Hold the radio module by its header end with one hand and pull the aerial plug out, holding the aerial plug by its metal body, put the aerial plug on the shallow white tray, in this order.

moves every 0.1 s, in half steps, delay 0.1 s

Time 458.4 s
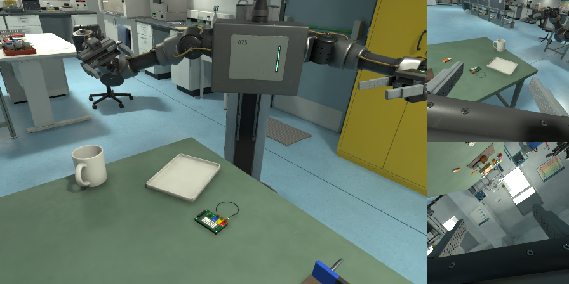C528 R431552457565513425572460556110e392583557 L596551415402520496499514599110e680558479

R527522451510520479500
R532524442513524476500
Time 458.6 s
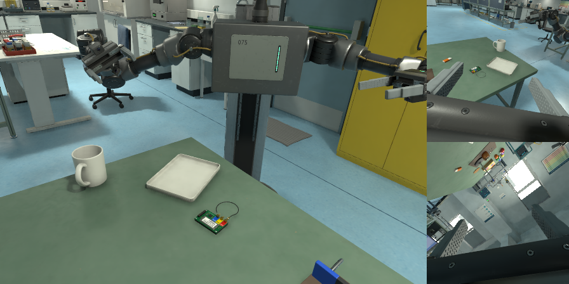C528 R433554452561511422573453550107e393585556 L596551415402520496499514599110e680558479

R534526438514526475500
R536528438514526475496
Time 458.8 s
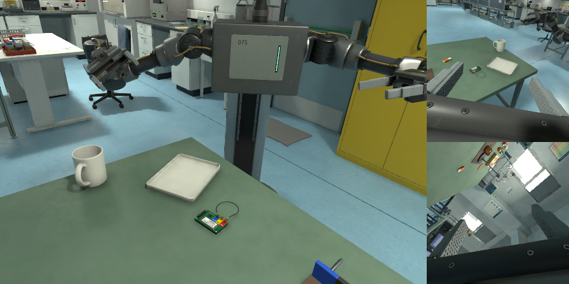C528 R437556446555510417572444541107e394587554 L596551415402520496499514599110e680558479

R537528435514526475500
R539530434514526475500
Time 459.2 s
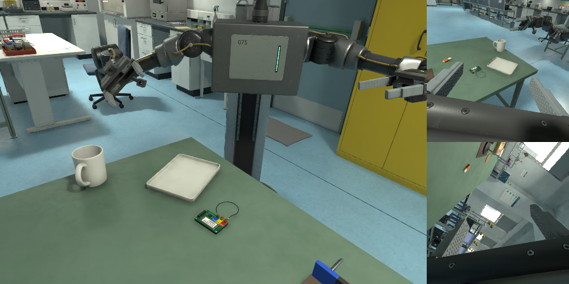C528 R445563432540511409566428521103e394587545 L596551415402520496499514599110e680558479

R543532430515526477500e530530403
R545532429515526477497e545540393
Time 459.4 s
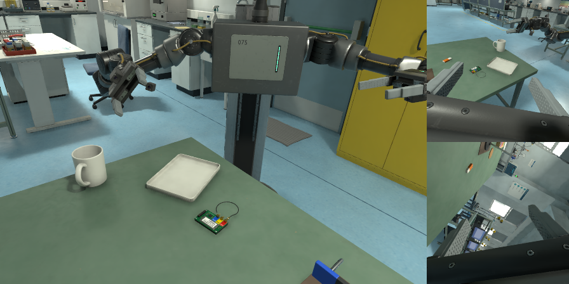C528 R450566424533513406561421510098e395588537 L596551415402520496499514599110e680558479

R549532427517526476500e556536388
R550532426518526478497e564528386
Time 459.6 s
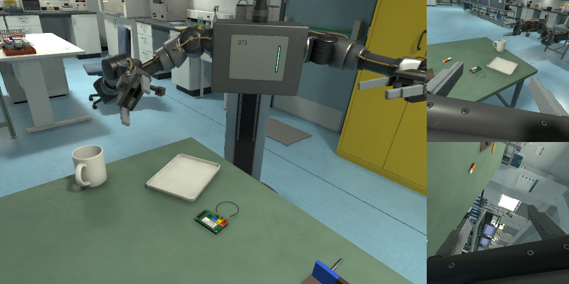C528 R454569417525516404554416500095e399592525 L596551415402520496499514599110e680558479

R555532426519524479500e572522384
R557534425519524479497
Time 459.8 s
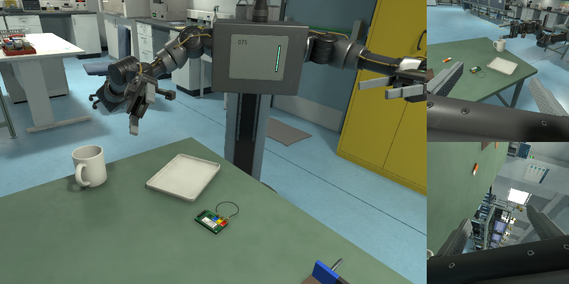C528 R460573409518520404547412490092e406595513 L596551415402520496499514599110e680558479

R558534427519526479500
R560534428522526480496
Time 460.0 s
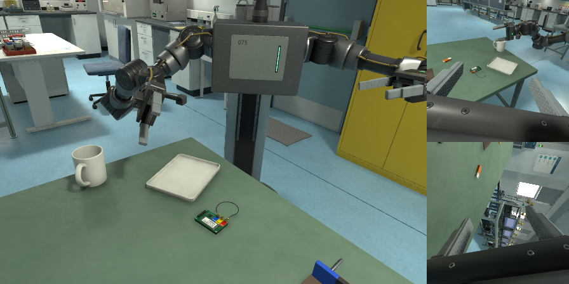C528 R466577401511526404538410480089e414598502 L597551415402520496499514599110e680558479

R559532430522526482500
R557532436523526484496
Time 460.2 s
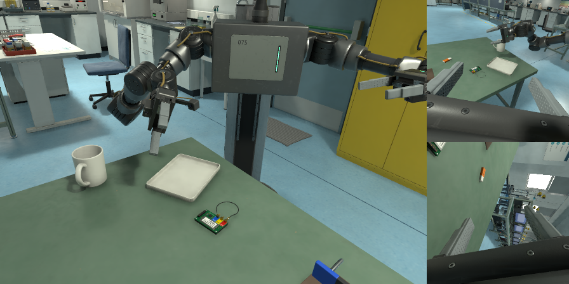C528 R472580393504533406530409470085e424598491 L596551415402520496499514599110e680558479

R556534441523526484500
R554532447523526484497
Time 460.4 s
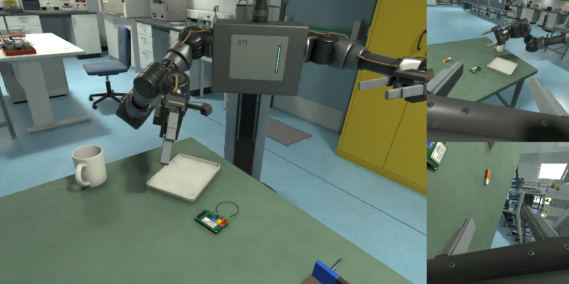C528 R478584386498541409521411460081e434597482 L597551415402520496499514599110e680558479

R548532454524526486500
R545532460526526485496
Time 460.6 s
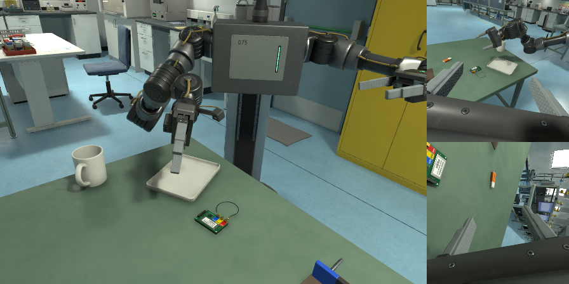C528 R484587381492548413511414451078e445596474 L597551415402520496499514599110e680558479

R540532469526524485500
R535530476526524485500
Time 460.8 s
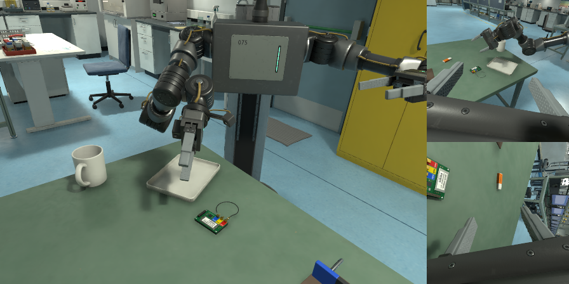C528 R488590377487557419502418442074e456594469 L597551415402520496499514599110e680558479

R528528484526524485500
R524530490528524484495
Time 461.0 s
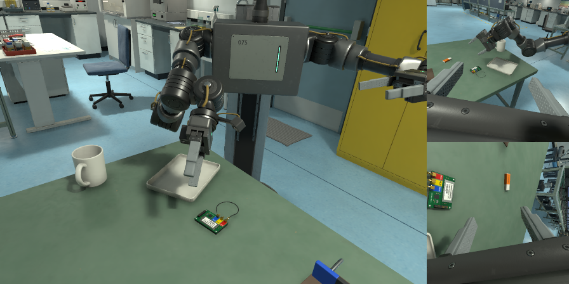C528 R492593374484565426492424435074e466592466 L597551415402520496499514599110e680558479

R522530496528522484500
R520528499528520484500
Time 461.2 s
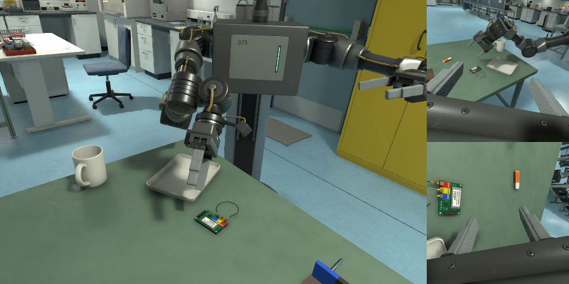C528 R494596373482573434482432429069e474589463 L597551415402520496499514599110e680558479

R515526504528520484500
R511524508528520484500
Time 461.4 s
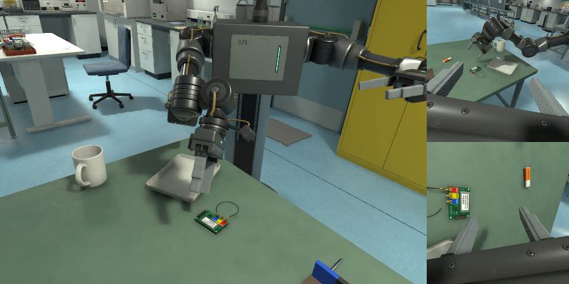C528 R496599373482581444473441424069e479586462 L597551415402520496499514599110e680558479

R508518507522516489500
R504508503509508496497e505476491
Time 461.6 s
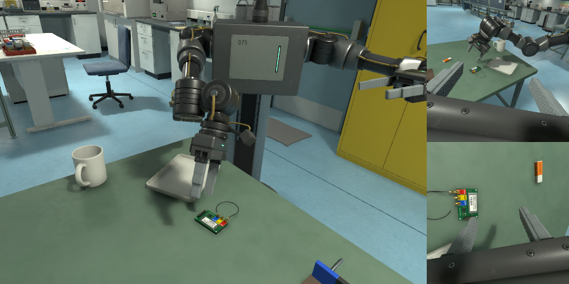C528 R497602374483587453464451421069e483582460 L597551415402520496499514599110e680558479

Re496474491
R498498501500500500495e490472489
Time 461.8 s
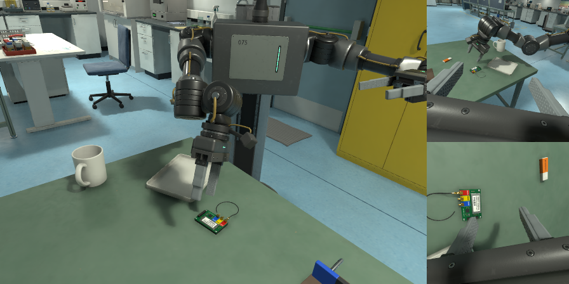C528 R498603374483588456462453421068e484580459 L597551415402520496499514599110e680558479

R500506504507504496500e497468490
R504514509519512488500
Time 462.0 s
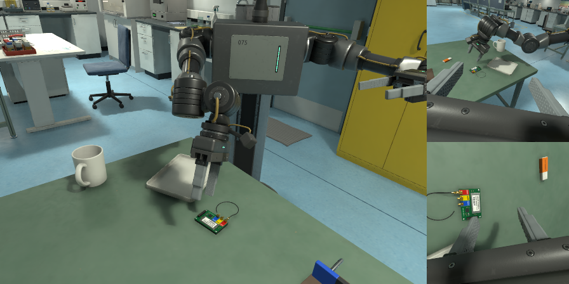C528 R497603374483588456462453420064e483577458 L597551415402520496499514599110e680558479

R506522513526518485500
R505522515528518484497
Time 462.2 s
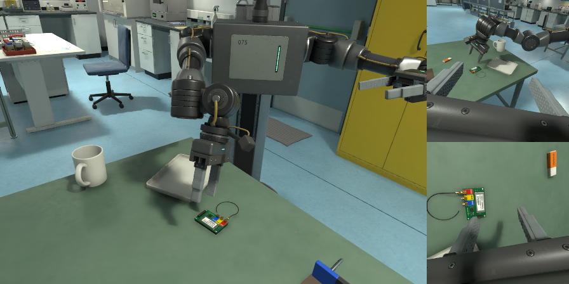C528 R498605376485592464455462419064e484573457 L597551415402520496499514599110e680558479

R502522517528518484500
R501520520530518483500
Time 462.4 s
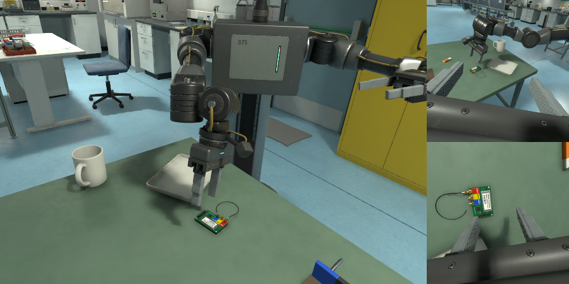C528 R499607377489596475448473419061e484568456 L597551415402520496499514599110e680558479

R500518518528516484500
R500516518524514486500
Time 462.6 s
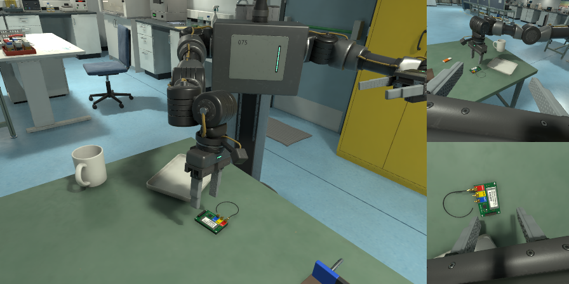C528 R499610379493599487441485420061e484563455 L597551415402520496499514599110e680558479

R498514514520512490500
R498508510513510494497
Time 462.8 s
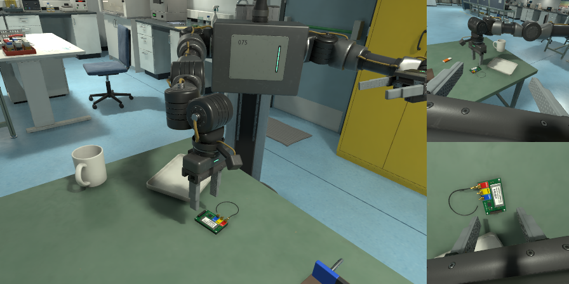C528 R499611381498600496437495423061e484559455 L597551415402520496499514599110e680558479

R500504504507506496497
hold
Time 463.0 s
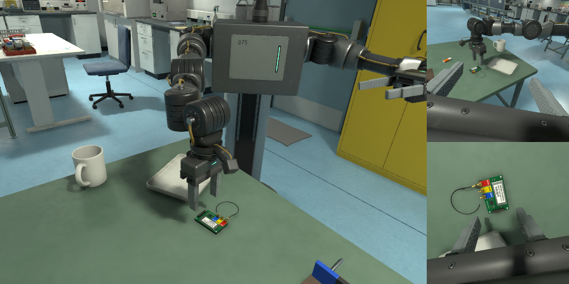C528 R498612382500600500434500425058e483557454 L597551415402520496499514599110e680558479

hold
hold
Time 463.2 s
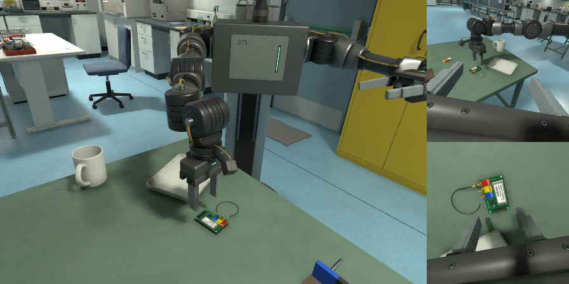C528 R498612382500600500434500425058e484556454 L597551415402520496499514599110e680558479

hold
R498512501
R498524501500498500500
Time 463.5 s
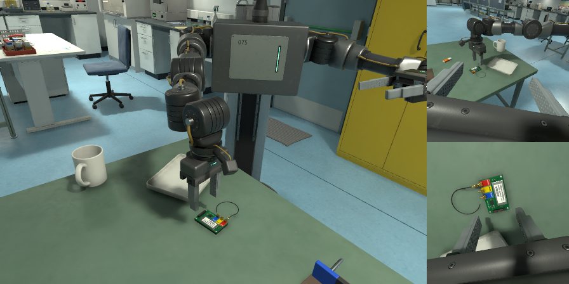C528 R498612382500600500434500425058e484556454 L597551415402520496499514599110e680558479

R498536501
R497538499
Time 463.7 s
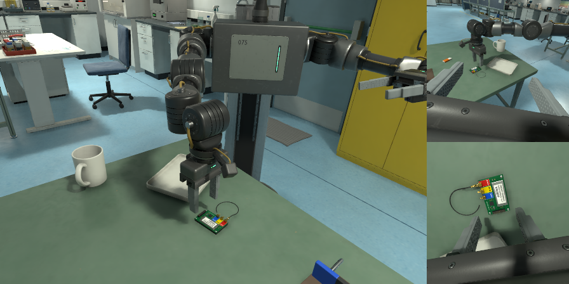C528 R498615382500600500435500424058e484558455 L597551415402520496499514599110e680558479

R497536499
R499528498
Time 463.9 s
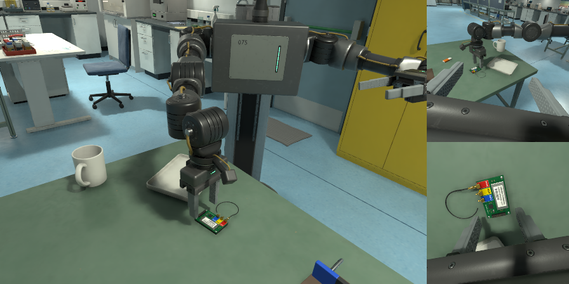C528 R498619382500600501435500424058e484560455 L597551415402520496499514599110e680558479

R500522500
R501520502e502522504
